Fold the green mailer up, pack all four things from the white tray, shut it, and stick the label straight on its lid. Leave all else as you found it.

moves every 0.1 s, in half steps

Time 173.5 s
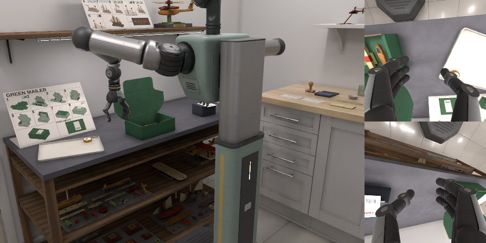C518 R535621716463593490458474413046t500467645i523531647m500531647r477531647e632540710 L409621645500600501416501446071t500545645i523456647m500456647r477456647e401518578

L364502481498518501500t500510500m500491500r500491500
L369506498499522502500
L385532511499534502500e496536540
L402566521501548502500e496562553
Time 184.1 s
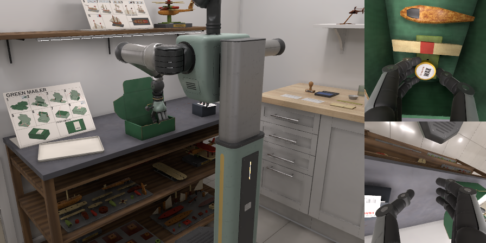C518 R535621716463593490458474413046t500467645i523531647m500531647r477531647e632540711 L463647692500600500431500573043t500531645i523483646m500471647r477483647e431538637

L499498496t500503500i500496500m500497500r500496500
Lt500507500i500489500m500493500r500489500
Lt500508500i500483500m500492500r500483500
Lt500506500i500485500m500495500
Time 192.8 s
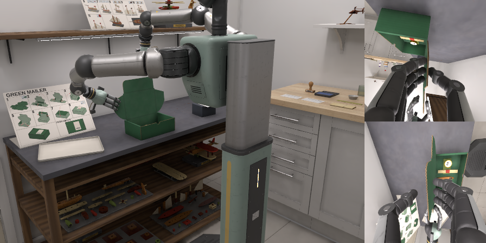C518 R444572709490599510567514427033t500474644i523525647m500525647r477525647e525496684 L407611671567553553434509574001t500514645i523495647m500495647r477493647e405544570

Lt500489496i500507497m500507497r500502498
Lt500486494i500508496m500508496r500504497
R506498500 Lr500504498
R509500502 L506498500i500508496m500509496
Li500508497
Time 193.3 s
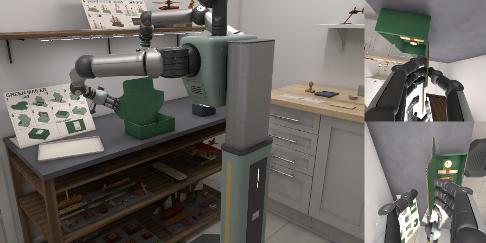C518 R445572709490599510567514427033t500474644i523525647m500525647r477525647e525496684 L407611671566553553434509574000t500511645i523496647m500496647r477494645e405544570

hold
hold
R504506499497502497500t500501501i500498500m500498500r500498500e484504486
R503514497496504495500t500500501i500499500m500499500r500499500e478506481
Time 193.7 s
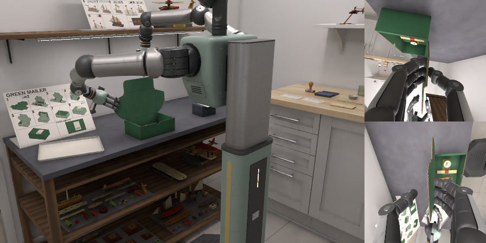C518 R445573709492599509566512426032t500475645i523524647m500524647r477524647e524496683 L407611671566553553434509574000t500511645i523496647m500496647r477494645e405544570

R503522495497504497500t500505499i500497499m500497499r500497499e485508490
R505528496t500502500i500498500m500498500r500498500e492512502
R508536498t500505500i500496500m500495500r500495500
R510542497t500504500
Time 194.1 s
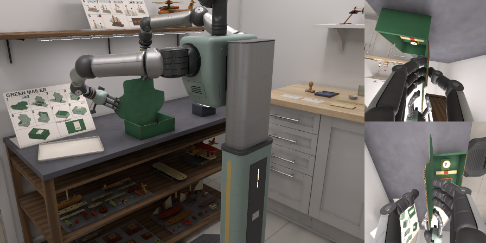C518 R445580708493599508565511425025t500478645i523521646m500521646r477521646e524498683 L407611671566553553434509574000t500511645i523496647m500496647r477494645e405544570

R507536496t500504500i500496500m500496500r500496500
R505524496t500505500i500496500m500495500r500495500
Ri500496500r500495500
R504502499t500504500i500496500m500496500r500495500
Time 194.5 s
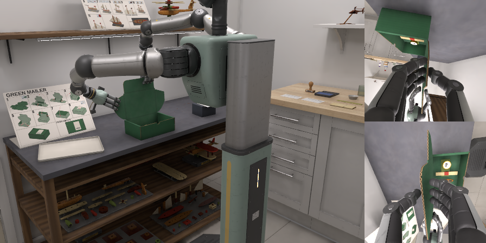C518 R446585708493599508565511425016t500483645i523517646m500516646r477516646e524500686 L407611671566553553434509574000t500511645i523496647m500496647r477494645e405544570

Rt500504500i500496500m500495500r500495500
Rt500504500i500496500r500495500
R504498499t500504500i500496500m500495500r500495500
Rt500504500i500496500m500495500r500495500
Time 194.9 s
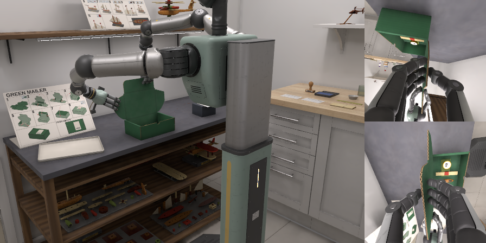C518 R446585708493599508565511425007t500487645i523512646m500511647r477511647e524500686 L407611671566553553434509574000t500511645i523496647m500496647r477494645e405544570

Rt500504500i500495500m500495500r500495500
Rt500504500i500495500m500495500r500499500
Rt500504500i500495500m500495500r500501500
Rt500499500i500495500m500499500
Rt500504498i500499499m500497498r500496498
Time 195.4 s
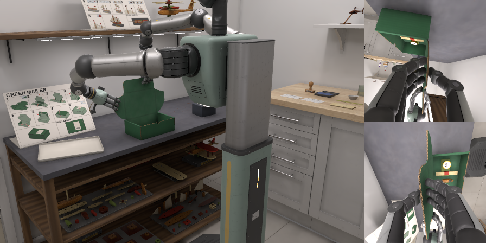C518 R446585708493599508565511425002t500489645i523508647m500508647r477510647e524500686 L407611671566553553434509574000t500511645i523496647m500496647r477495645e405544570

Rt500509496i500496498m500494497r500493498
Rt500515493i500494497m500492497r500491497
Rt500515493i500494497m500492497
Ri500493497r500492497
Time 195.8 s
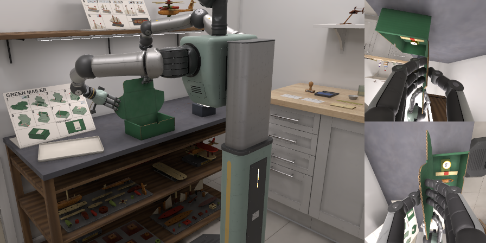C518 R446585708493599508565511425000t500490645i523507646m500507647r477507646e524500686 L407611671566553553434509574000t500511645i523496647m500496647r477495645e405544570

hold
hold
R511500493510500508500i500494497
R517500487519500518500
R522502484525500522500
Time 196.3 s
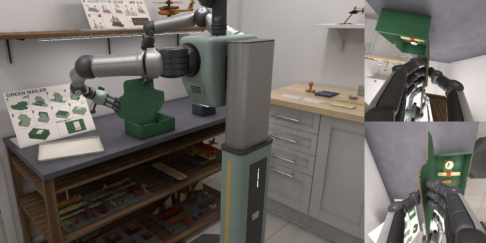C518 R447585707487598515564520426000t500490645i523507646m500507647r477507646e530498690 L407611671567552553434509574000t500511645i523496647m500496647r477494645e405544570

R521504484527500524500
R520506482528500526500
R519510480530500527500
R519516480535500530500
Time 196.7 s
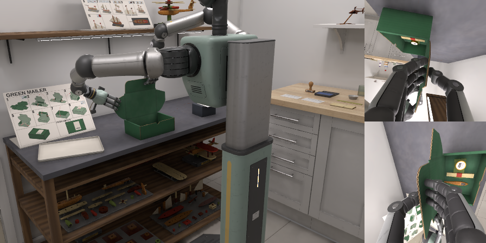C518 R450586703469588535558547433000t500490645i523507646m500507646r477506646e539495694 L407611671567552553434509575000t500511645i523497647m500496647r477493646e406544570

R521522480538500531500e495498495
R519528480536500532500e476504488 Li500505497r500507497
R516534483533500528500i500496499m500494498r500495498
R515542488530500525500
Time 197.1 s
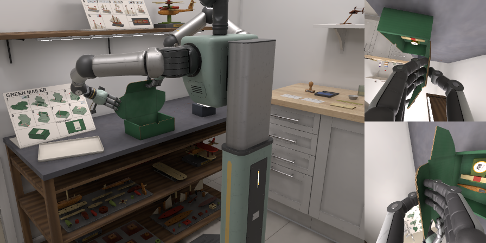C518 R453588700450566557543575450000t500488645i523505645m500505646r477505645e536495692 L408611671567552553434508575000t500511645i523497646m500496647r477493646e406544570

R512544491527500522500
R509542494521500517500 Lr500504498
R507536494518500514500
R505532496513502509500
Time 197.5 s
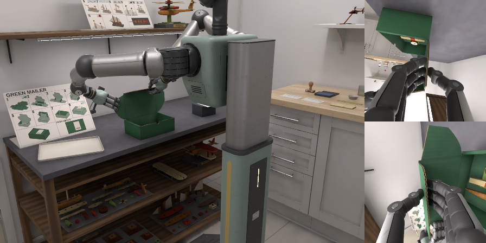C518 R455595698442548566531588464000t500490644i523506646m500506647r477506646e523502687 L407611671566553553434509574000t500511645i523496647m500496647r477495645e406544570

R504528499508502506500
R501524502504500505500
R501522502502500501500
R501516502i500494497m500492496r500492496
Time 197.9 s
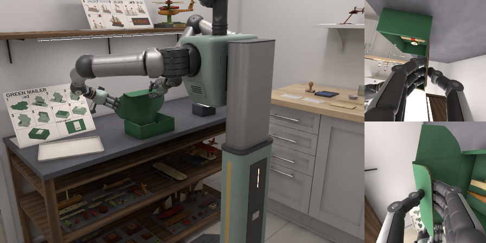C518 R455600698440542568528591468000t500491644i523507647m500507647r477507647e518508684 L407611671566553553434509574000t500511645i523496647m500496647r477495645e406544570

hold
hold
hold
R501494504491502490500t500506498i500496499m500496498r500495498 Li500508496r500503499
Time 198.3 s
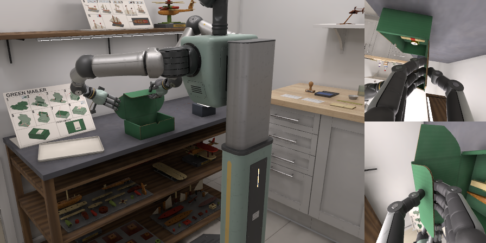C518 R455600698441543568528590468000t500491643i523508647m500507647r477508647e517508684 L407611671566553553434509574000t500511645i523496647m500496647r477495645e406544570

R500480506481502482500t500499500i500499500m500499500r500500501e556456530
R500472506478500481500i500501500m500501500r500501500e565452532
R499468504481500482500t500499500e557462526
R499466504484500486500t500499500i500501500m500501500r500501500e549470520
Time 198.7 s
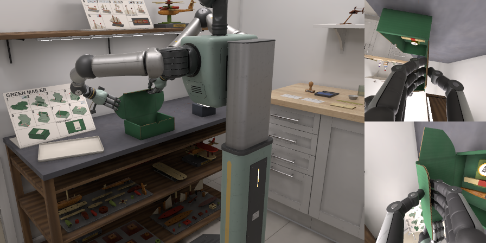C518 R454594699447559561539581455001t500490644i523509647m500508647r477509647e529499689 L407611671566553553434509574000t500511645i523496647m500496647r477495645e406544570

R502464501486500487500t500499500i500502500m500502500r500502500e541472514
R512458491489500491500t500495500i500505500m500505500r500505500e534470503
R521450478492500492500t500489500i500509499m500510499r500510499
R529456469494500493500t500487501i500512500m500512500r500512500
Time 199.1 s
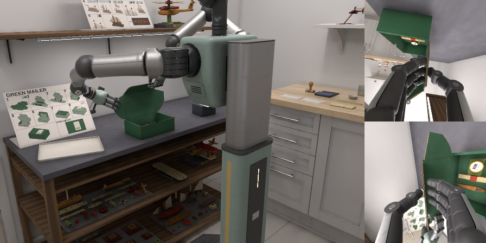C518 R457585696452567556544574449013t500484644i523514646m500514647r477514647e537492690 L407611671567553553434509574000t500511645i523496646m500496647r477494645e405544570

R533464470492500494500t500486501i500513500m500513500r500513500
R538482486484496496500t500488501i500512500m500512500r500511500
R546498508477490498500e591506554
R558510530466486499500t500496500i500504500e633522569
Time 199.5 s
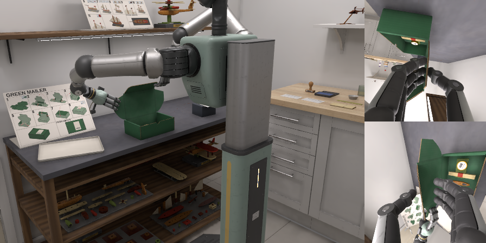C518 R465583694451576544549565442038t500471645i523527646m500527647r477526647e549489695 L407611671567552553434509574000t500511645i523496646m500496647r477494645e406544570

R570514543458484499500r500502500e664546576
R574520552452480499500e676574568
R578530559448478498500e665590550
R575534561450480499500e630586527
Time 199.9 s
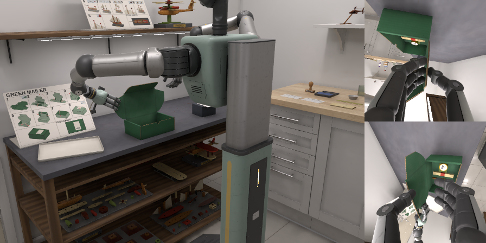C518 R481588705449586506559541430040t500471645i523528647m500528647r477527647e586502709 L407611671566553553434509574000t500511645i523496646m500496647r477494645e406544570

R548522539467486501500e572554512
R518506512
hold
hold
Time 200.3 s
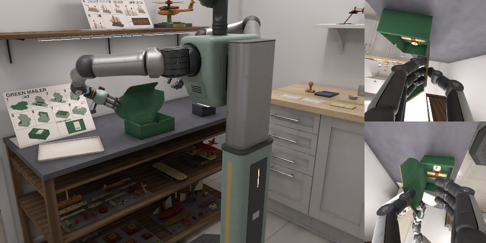C518 R485590708448585495562534429040t500471645i523528647m500528647r477528647e596509710 L407611671567553553434509574000t500511645i523496646m500496647r477494645e406544570

hold
hold
hold
R500498500
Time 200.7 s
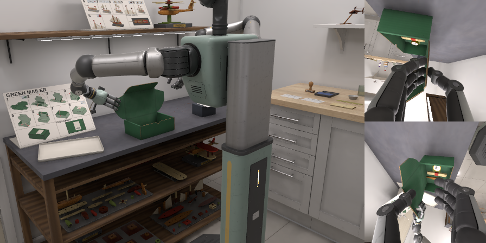C518 R485590708448585496562534429040t500471645i523528647m500528647r477528647e596509710 L407611671566553553434509574000t500511645i523496646m500496647r477494645e406544570

Li500507498
hold
hold
R515536531472496504500e514556515
R528572563444492507500
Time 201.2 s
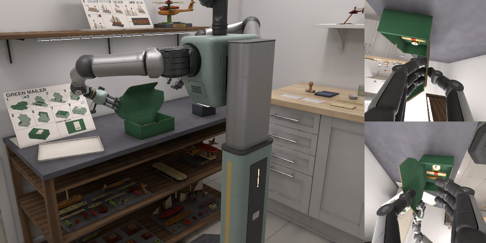C518 R485593710448584488563529428040t500471645i523528647m500528647r477528647e597514711 L407611670566553553434509574000t500511645i523496647m500496647r477494645e406544570

R531582576438492509500
R519568569444494509500
R502546553457496510500
R489526542470496510500t500501500i500498500m500498500r500498500
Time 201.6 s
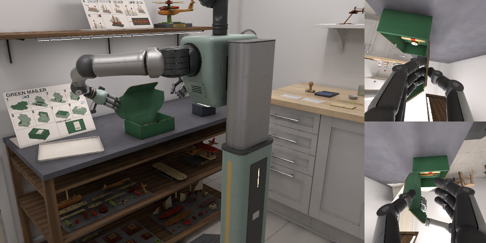C518 R489608725444568453565501424040t500471645i523528647m500528647r477528647e592528715 L407611671566553553434509574000t500511645i523496647m500496647r477494645e405544570

R473508536478498510500t500505500i500495500m500494500r500495500
R460500536482500511500
R456496529487500512500i500495500m500495500r500495500
R458496520491502511500t500501500i500499500m500499500r500499500
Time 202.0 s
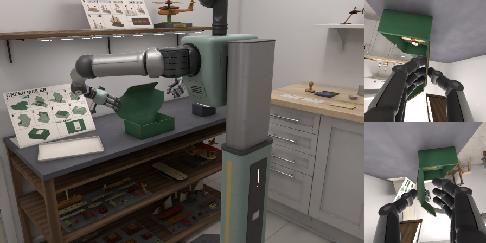C518 R481609733440556443567496426030t500475645i523523647m500523647r477523647e579536717 L407611671566553553434509574000t500511645i523496647m500496647r477494645e405544570

R463496502496502507500t500505499i500497499m500497499r500497499
R471502483499500502500t500502500i500497500m500496500r500497500
R469506469t500504500i500495500m500495500r500495500
R466510466t500504500m500495500
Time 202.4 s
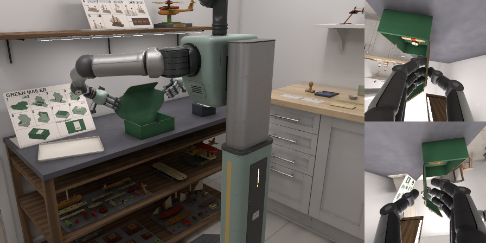C518 R474609731438553442567496426024t500477644i523520646m500519647r477520646e574539717 L407611671566553553434509574000t500511645i523496647m500496647r477494645e405544570

R473508470i500496500m500495500r500495500
R482506480t500504500i500495500m500495500r500495500
R491502490t500504500m500495500r500495500
Ri500495500m500495500r500495500
